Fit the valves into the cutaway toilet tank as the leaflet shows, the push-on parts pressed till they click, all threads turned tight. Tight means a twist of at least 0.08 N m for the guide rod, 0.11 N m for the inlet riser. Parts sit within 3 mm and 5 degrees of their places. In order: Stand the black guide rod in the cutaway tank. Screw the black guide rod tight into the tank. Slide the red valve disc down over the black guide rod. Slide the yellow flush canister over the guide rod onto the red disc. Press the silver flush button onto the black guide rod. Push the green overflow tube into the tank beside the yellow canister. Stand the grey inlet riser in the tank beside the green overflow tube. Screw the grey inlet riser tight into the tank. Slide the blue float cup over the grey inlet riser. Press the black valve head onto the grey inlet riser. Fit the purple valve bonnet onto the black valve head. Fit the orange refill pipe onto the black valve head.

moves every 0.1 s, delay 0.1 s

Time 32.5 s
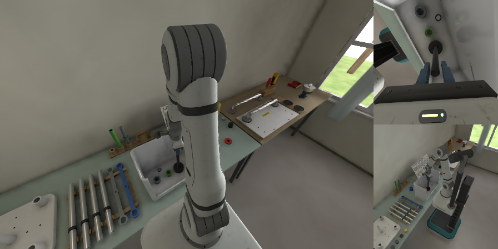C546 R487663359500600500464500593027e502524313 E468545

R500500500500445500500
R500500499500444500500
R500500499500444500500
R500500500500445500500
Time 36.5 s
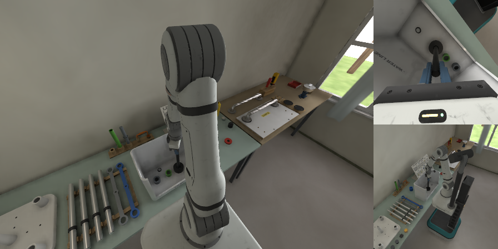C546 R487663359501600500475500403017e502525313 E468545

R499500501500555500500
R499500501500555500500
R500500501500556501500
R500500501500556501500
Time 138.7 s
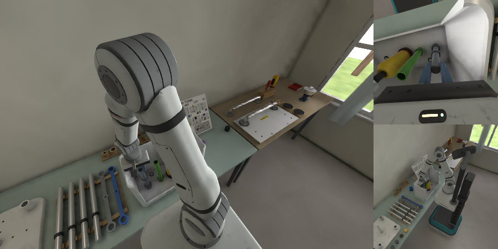C546 R443665331500600500405500469020e481526302 E468545

R501501500500556500500
R501501500500556500500
R501501500500556500500
R500501500500556500500
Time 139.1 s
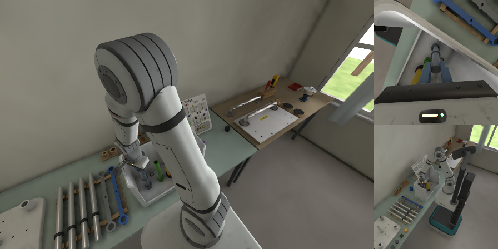C546 R443666331500600500418500557020e481526302 E468545

R500501500500556500500
R500501500500556500500
R500501500500556500500
R500501500500556500500
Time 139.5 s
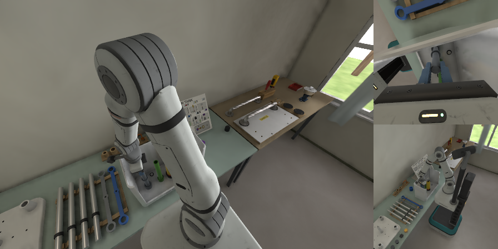C546 R443666331500600500485500599020e481526303 E468545

R500501500500552500500
R500501500500534500500
hold
hold
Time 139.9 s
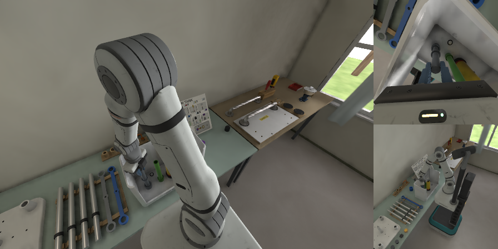C546 R443666331500600500534500594020e481526303 E468545

hold
R500500500500500500511
R500499500500497500500
R500499500500478500500
R501499500500457500500
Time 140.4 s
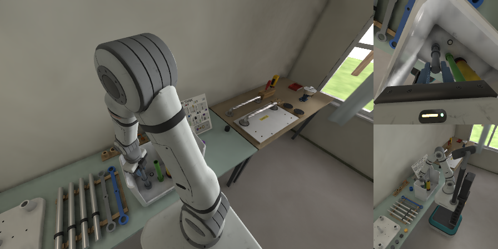C546 R443666331500600500529500596031e481526302 E468545

R500500500500447500500
R500500500500445500500
R500500500500444500500
R500500500500444500500
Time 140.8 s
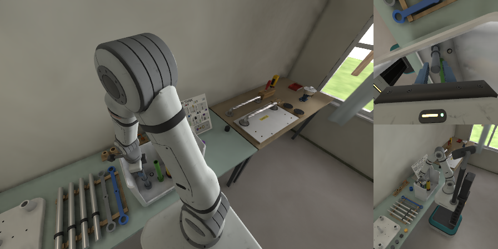C546 R443666331500600500464500593031e481526302 E468545

R500500500500445500500
R500500500500445500500
R500500500500445500500
R500499500500444500500
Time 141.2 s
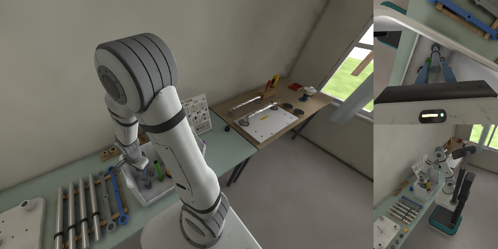C546 R443666331500600500404500528031e481526302 E468545

R500499500500444500500
R500500500500445500500
R500500500500445500500
R500500500500445500500
